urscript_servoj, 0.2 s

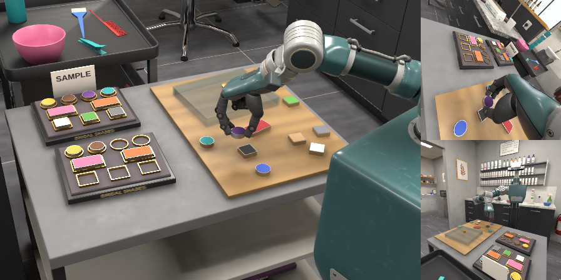R joints 46 58 -44 116 60 -71 23, 524 -178 84, -2 1 -100, 91 41 -1, 23, tips 15 27 124, 24 65 125, 7 66 125, -10 41 58, -21 40 53. Torso joints 647. Camera -156 519 734, 60 -55 -57, -66 -75 4
servoj([0.8021, 1.0059, -0.7649, 2.0216, 1.0390, -1.2452, 0.3970])
rq_move(194)
set_thumb([0.015, 0.027, 0.124])
set_index([0.024, 0.065, 0.125])
set_middle([0.007, 0.066, 0.125])
set_ring([-0.010, 0.041, 0.058])
set_little([-0.021, 0.040, 0.053])
set_torso([0.647])

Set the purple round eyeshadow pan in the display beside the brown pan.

servoj([0.8900, 0.8295, -0.8192, 1.8957, 0.9590, -1.3026, 0.4028])
rq_move(233)
set_thumb([0.016, 0.041, 0.120])
set_index([0.023, 0.058, 0.124])
set_middle([0.006, 0.060, 0.123])
set_ring([-0.010, 0.042, 0.057])
set_little([-0.021, 0.041, 0.052])
